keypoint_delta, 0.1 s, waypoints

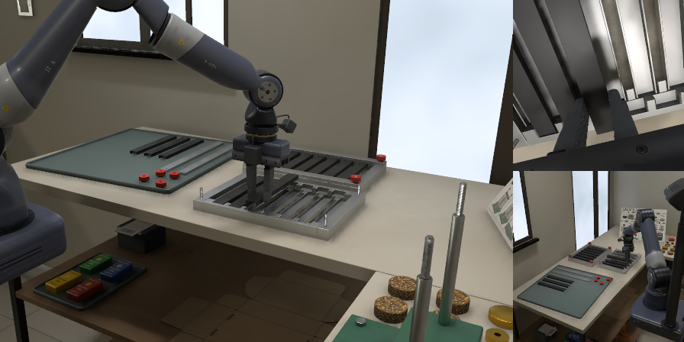R 12 397 1059, -1 100 0, 88 1 -48, 25. Base. Camera 445, 0 31 95, 100 -1 0

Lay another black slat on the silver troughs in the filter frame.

R500504500522499488478499512 B501499500
